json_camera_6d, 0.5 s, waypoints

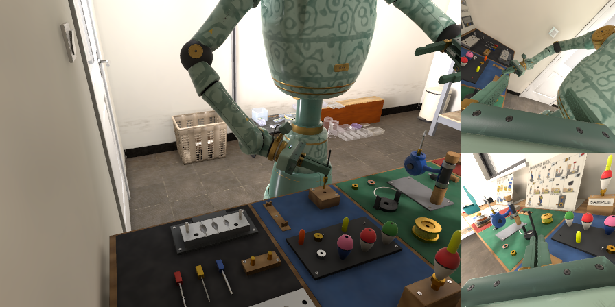R 252 42 796, 89 37 -27, -42 43 -80, 3. L 527 -233 782, -98 21 7, -12 -79 60, 110. Base. Camera 1337, -1 -89 -47
{"right": {"position": [0.252, 0.042, 0.796], "rotation": [0.180, -0.822, -0.541, -0.425, 0.431, -0.796], "gripper": 0.003}, "left": {"position": [0.527, -0.233, 0.782], "rotation": [-0.183, -0.581, -0.793, -0.123, -0.787, 0.604], "gripper": 0.110}, "base": [0.000, 0.000, 0.000]}

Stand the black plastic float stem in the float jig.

{"right": {"position": [0.253, 0.044, 0.797], "rotation": [0.174, -0.829, -0.532, -0.421, 0.426, -0.801], "gripper": 0.000}, "left": {"position": [0.527, -0.233, 0.782], "rotation": [-0.183, -0.581, -0.793, -0.122, -0.787, 0.605], "gripper": 0.110}, "base": [0.000, 0.000, 0.000]}
